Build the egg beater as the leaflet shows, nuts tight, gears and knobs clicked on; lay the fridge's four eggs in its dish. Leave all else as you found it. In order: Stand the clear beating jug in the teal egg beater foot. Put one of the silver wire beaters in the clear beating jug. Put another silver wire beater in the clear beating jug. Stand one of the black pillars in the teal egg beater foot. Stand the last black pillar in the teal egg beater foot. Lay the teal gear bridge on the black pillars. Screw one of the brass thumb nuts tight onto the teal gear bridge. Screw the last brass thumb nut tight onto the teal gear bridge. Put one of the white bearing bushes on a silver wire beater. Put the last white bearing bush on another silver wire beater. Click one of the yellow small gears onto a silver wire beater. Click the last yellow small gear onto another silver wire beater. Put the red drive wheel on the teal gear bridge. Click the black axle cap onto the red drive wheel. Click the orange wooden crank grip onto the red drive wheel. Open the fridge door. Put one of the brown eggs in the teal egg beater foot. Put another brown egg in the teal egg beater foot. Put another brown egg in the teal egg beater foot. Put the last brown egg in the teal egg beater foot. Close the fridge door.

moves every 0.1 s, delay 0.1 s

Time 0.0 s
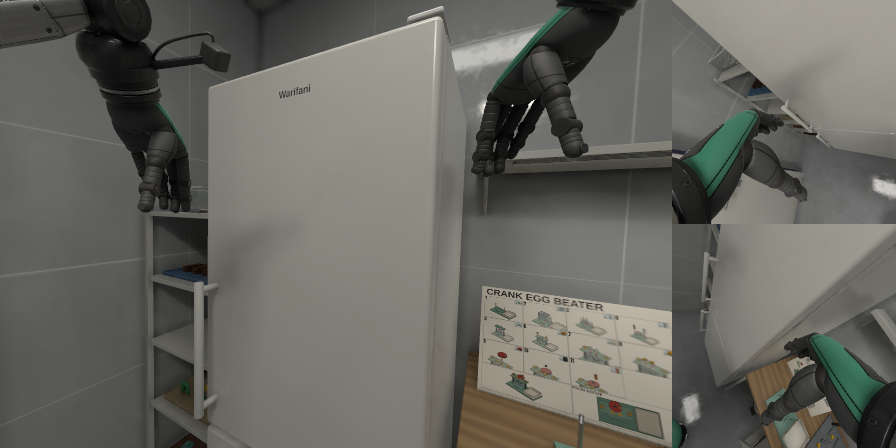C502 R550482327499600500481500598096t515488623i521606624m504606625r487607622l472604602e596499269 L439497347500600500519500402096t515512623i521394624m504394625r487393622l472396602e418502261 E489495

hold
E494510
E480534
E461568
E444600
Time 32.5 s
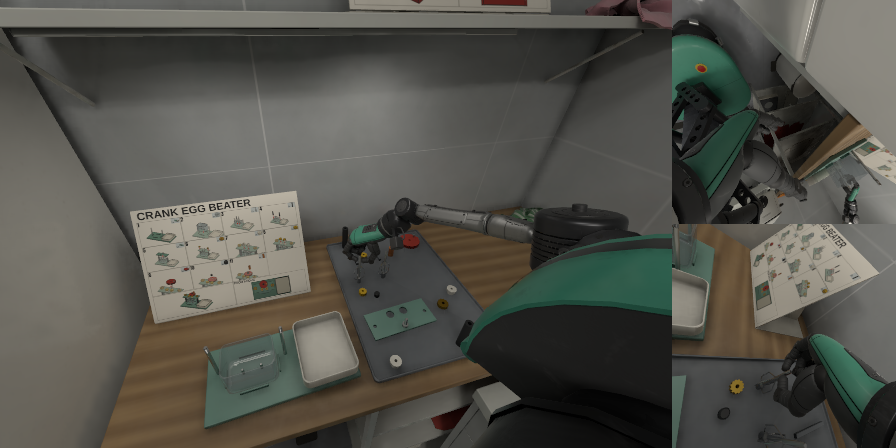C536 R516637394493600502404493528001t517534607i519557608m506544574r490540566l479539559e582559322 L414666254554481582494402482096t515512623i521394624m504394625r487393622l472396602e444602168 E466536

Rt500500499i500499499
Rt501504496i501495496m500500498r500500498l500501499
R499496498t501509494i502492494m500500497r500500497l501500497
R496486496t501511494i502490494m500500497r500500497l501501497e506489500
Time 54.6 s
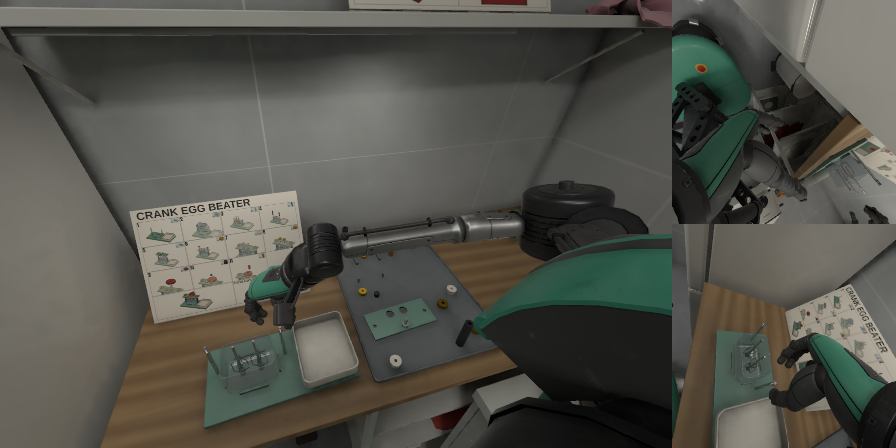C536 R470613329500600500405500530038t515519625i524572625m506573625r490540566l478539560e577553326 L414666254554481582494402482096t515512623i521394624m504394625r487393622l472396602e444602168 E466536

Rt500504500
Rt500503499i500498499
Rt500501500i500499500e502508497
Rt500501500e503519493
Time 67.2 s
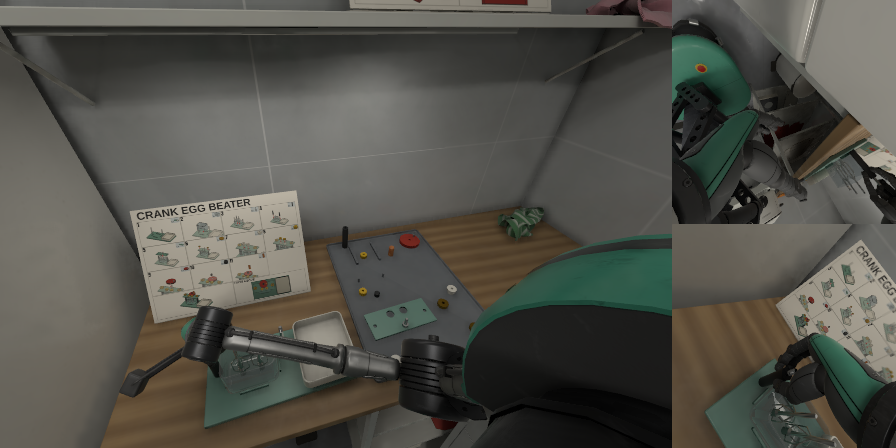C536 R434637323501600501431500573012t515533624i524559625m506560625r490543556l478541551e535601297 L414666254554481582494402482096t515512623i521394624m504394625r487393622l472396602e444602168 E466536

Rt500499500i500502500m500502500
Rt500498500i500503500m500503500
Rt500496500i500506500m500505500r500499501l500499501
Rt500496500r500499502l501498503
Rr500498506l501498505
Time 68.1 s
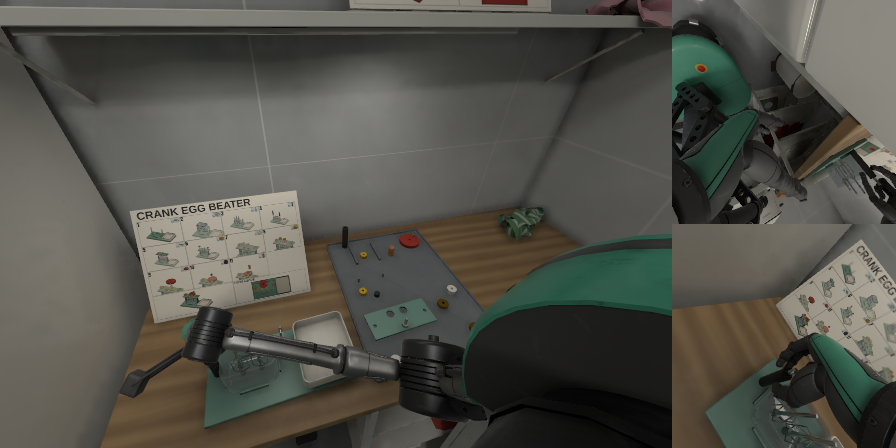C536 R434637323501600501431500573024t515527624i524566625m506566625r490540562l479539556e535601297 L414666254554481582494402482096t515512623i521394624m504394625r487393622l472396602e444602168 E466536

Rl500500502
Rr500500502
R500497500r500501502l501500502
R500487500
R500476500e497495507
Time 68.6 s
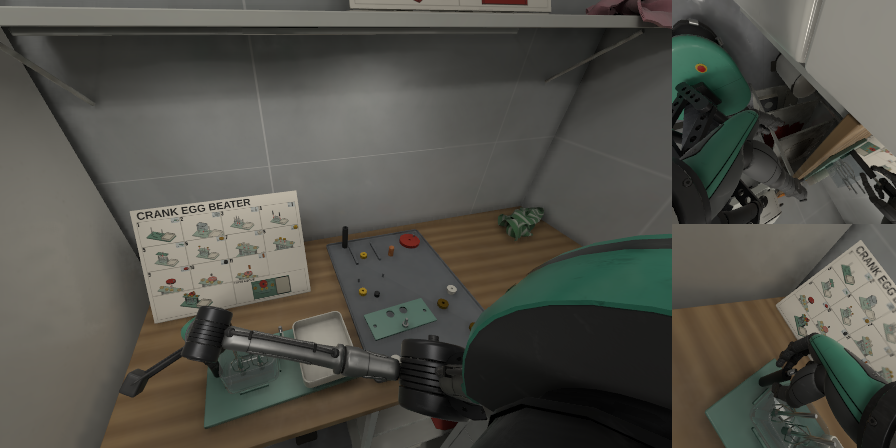C536 R434636323501600501431500573024t515527624i524566625m506566625r490540566l479539559e535601297 L414666254554481582494402482096t515512623i521394624m504394625r487393622l472396602e444602168 E466536

R500466500e495493510
R500462500
R500464500
R500470500
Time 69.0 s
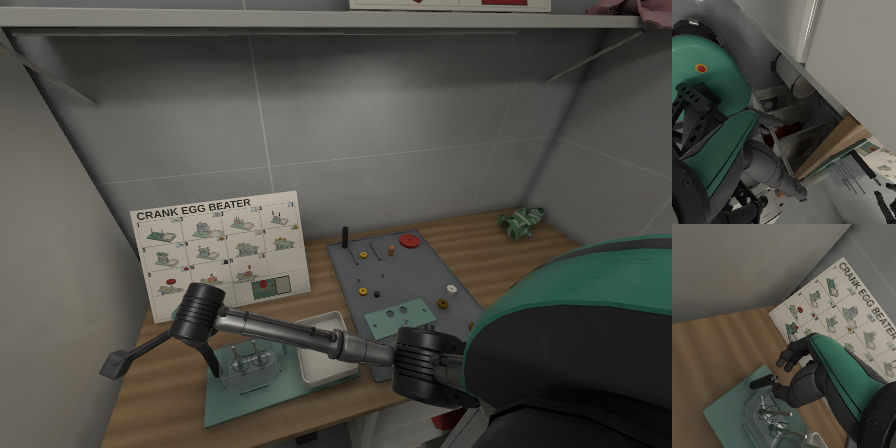C536 R434622323501600501431499573024t515527624i524566625m506566625r490540566l479539560e533598300 L414666254554481582494402482096t515512623i521394624m504394625r487393622l472396602e444602168 E466536

R500481500
R500493500
hold
hold
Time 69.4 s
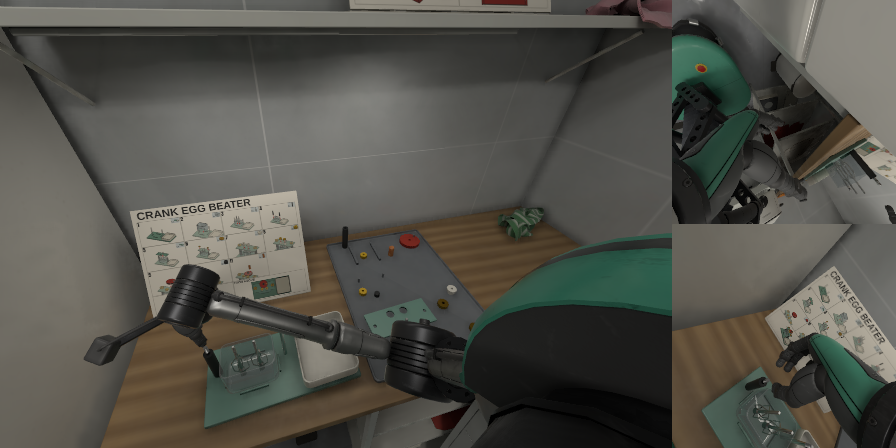C536 R434616323501600501431500573024t515527624i524566625m506566625r490540566l479539560e531597302 L414666254554481582494402482096t515512623i521394624m504394625r487393622l472396602e444602168 E466536

B500500505
B500500520
B501501538
B501501551
B501501553
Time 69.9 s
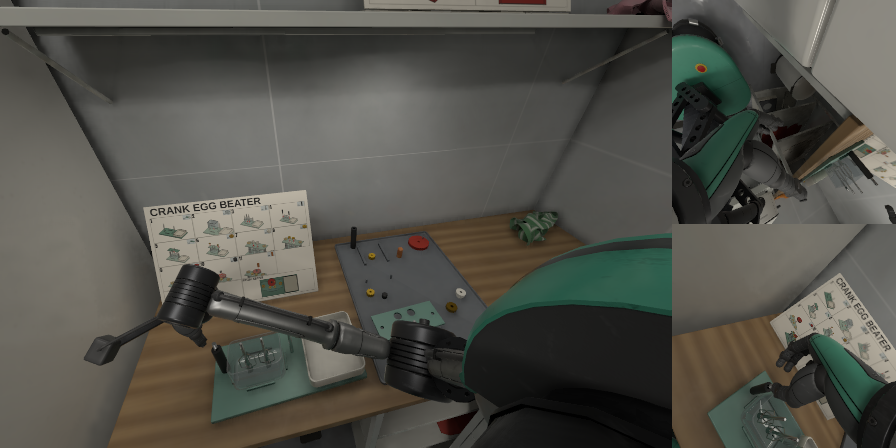C536 R434616323501600501431500573024t515527624i524566625m506566625r490540566l479539560e531597301 L414666254554481582494402482096t515512623i521394624m504394625r487393622l472396602e444602168 E466536

B501501545
B501501527
hold
hold
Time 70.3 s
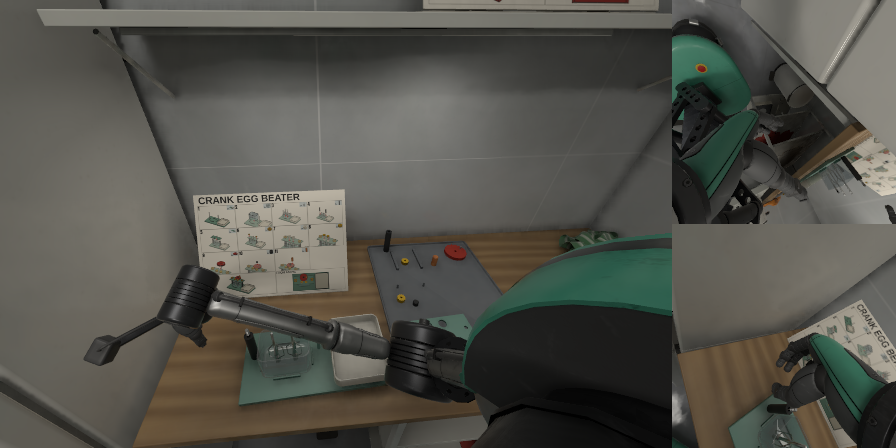C536 R434616323501600501431500573024t515527624i524566625m506566625r490540566l479539560e531597302 L414666254554481582494402482096t515512623i521394624m504394625r487393622l472396602e444602168 E466536

hold
hold
hold
hold
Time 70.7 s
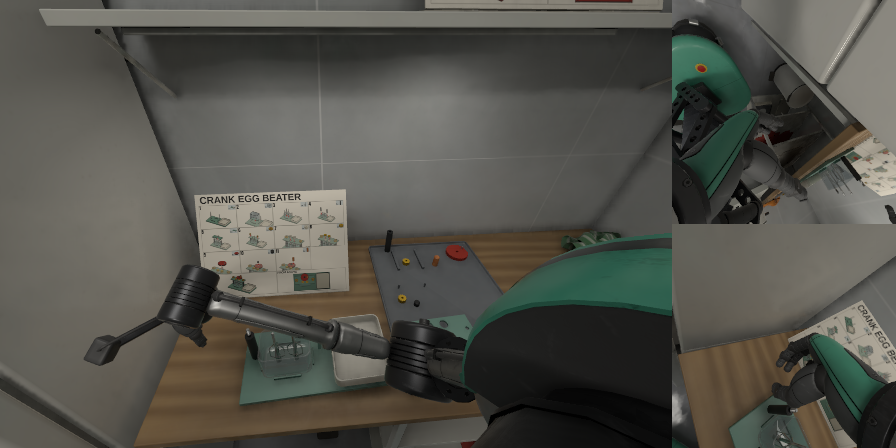C536 R434616323501600501431500573024t515527624i524566625m506566625r490540566l479539560e531597301 L414666254554481582494402482096t515512623i521394624m504394625r487393622l472396602e444602168 E466536

R515501510500501500500t500497500i500503500m500503500
R532502521500503500500
R544503528500504500500
R548504530500505500500
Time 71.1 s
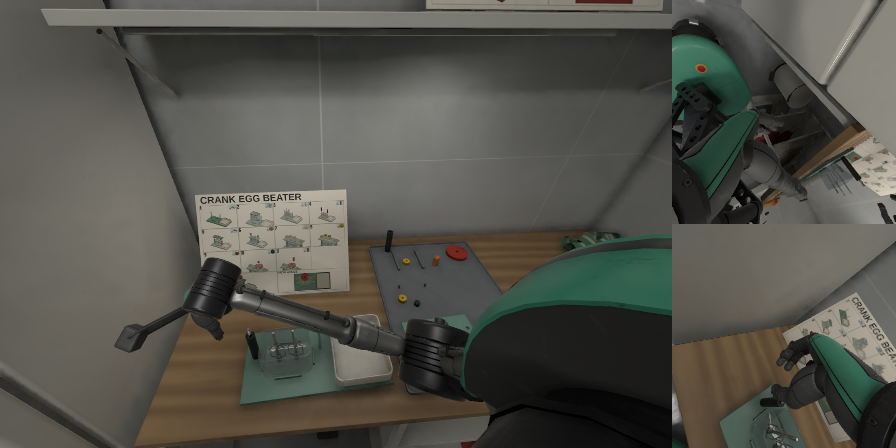C536 R442617328501600501433500574029t515525624i524568625m506569625r490540566l479539560e537598302 L415666254554481582494402482096t515512623i521394624m504394625r487393622l472396602e445602168 E466536

R550504531500505500500
R549504532500505500500
R549504532500504500500
R549504532500504500500
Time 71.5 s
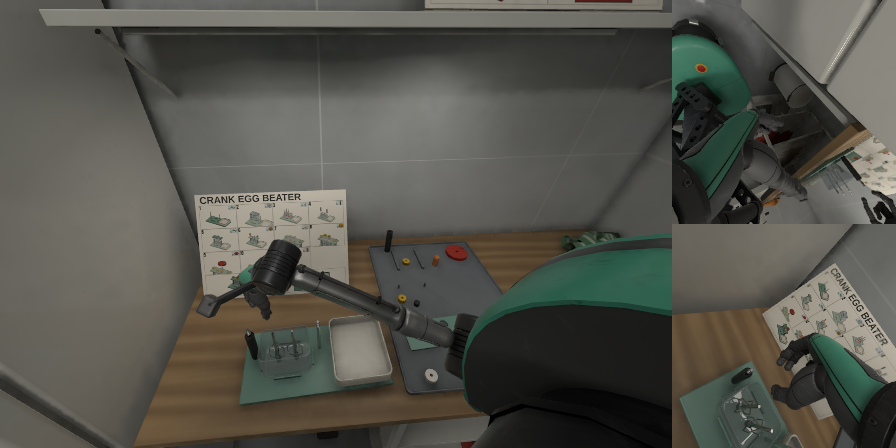C536 R462618342500600501439499579030t515524624i524569625m506569625r490540566l479539560e555597303 L414666254554481582494402482096t515512623i521394624m504394625r487393622l472396602e444602168 E466536

R549503532500505500500e542485501
R549503532500505499500
R549504531500505499500
R549504531500505500500
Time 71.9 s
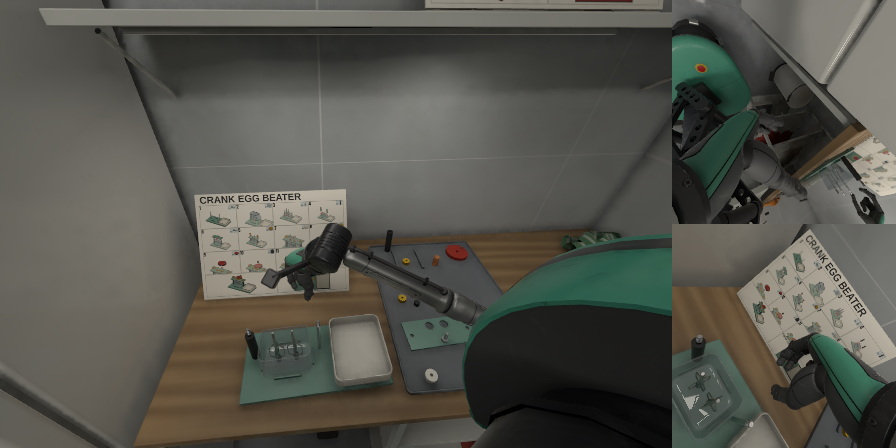C536 R483620355501600501444499583030t515524624i524569625m506569625r490540566l479539560e573591303 L414666254554481582494402482096t515512623i521394624m504394625r487393622l472396602e444602168 E466536

R549504531500505500500
R549503532500505500500
R549504532500505500500
R549504533500504500500
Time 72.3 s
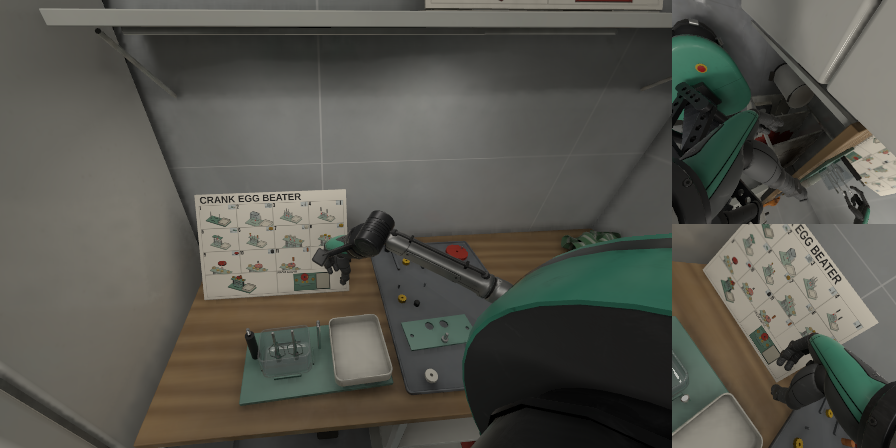C536 R503621368500600501450499587030t515524624i524569625m506569625r490540566l479539560e586583301 L414666254554481582494402482096t515512623i521394624m504394625r487393622l472396602e444602168 E466536

R547504534500504500500
R545504537500505499500
R541504541500505499500
R537503545500505500500
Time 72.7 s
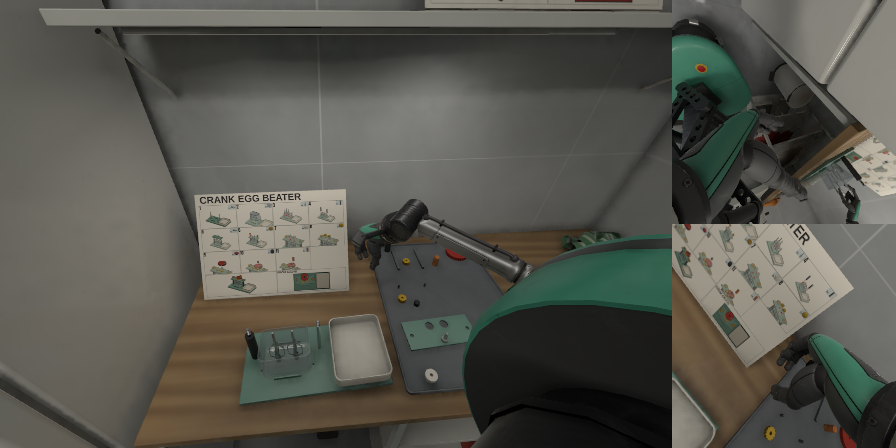C536 R523623383500600500456500590030t515524624i524569625m506569625r490540566l479539560e593576300 L414666254554481582494402482096t515512623i521394624m504394625r487393622l472396602e444602168 E466536

R533503548500505500500
R529504550500505500500
R525504552500505500500
R522504554501504500500
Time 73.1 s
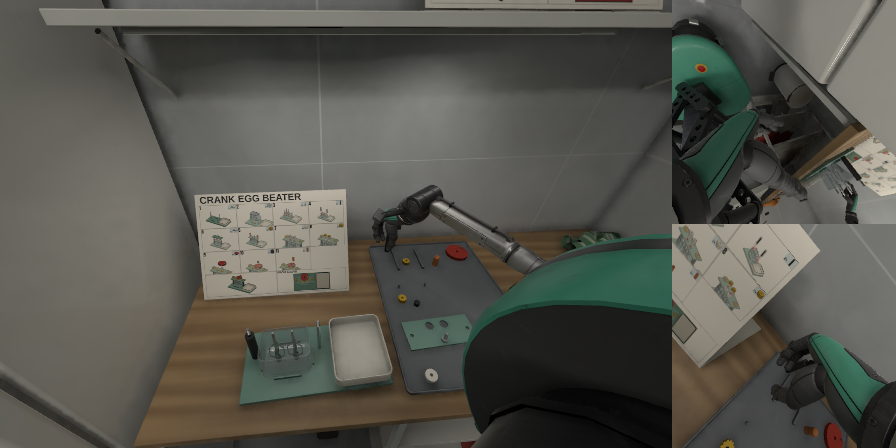C536 R536625403500600499462500592030t515524624i524569625m506569625r490540566l479539560e589575306 L414666254554481582494402482096t515512623i521394624m504394625r487393622l472396602e444602168 E466536

R519503552501504499500
R516503547501504499500
R512502537501503499500
R509502526501502499500
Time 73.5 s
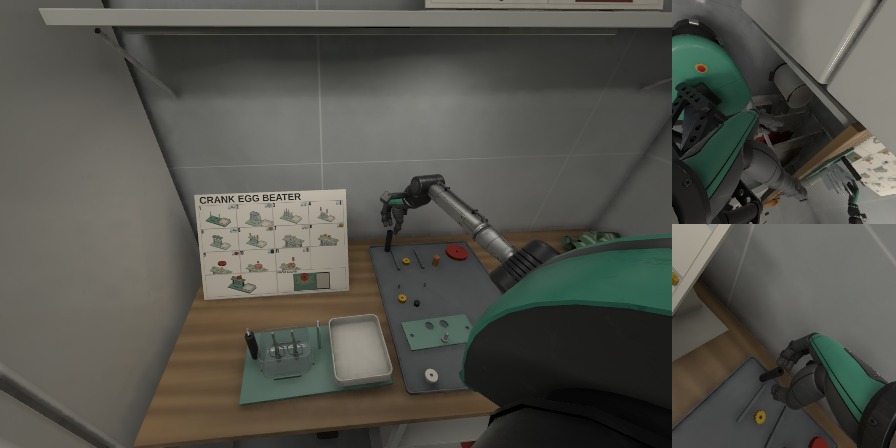C536 R544626424499600499467500594030t515524624i524569625m506569625r490540566l479539560e574574318 L414666253554481582494402482096t515512623i521394624m504394625r487393622l472396602e444602168 E466536

R504501514
hold
R499499500
hold
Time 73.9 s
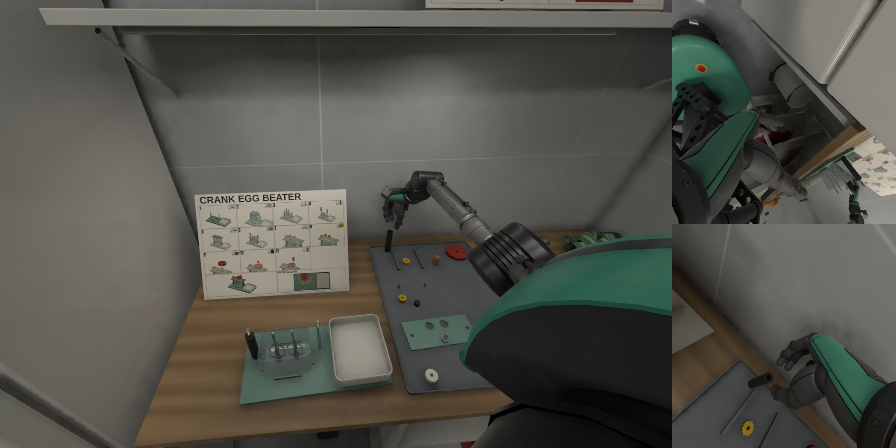C536 R546627429500600500468500595030t515524624i524569625m506569625r490540566l479539560e566570324 L414666253554481582494402482096t515512623i521394624m504394625r487393622l472396602e444602168 E466536

hold
hold
R497506500
R495513499
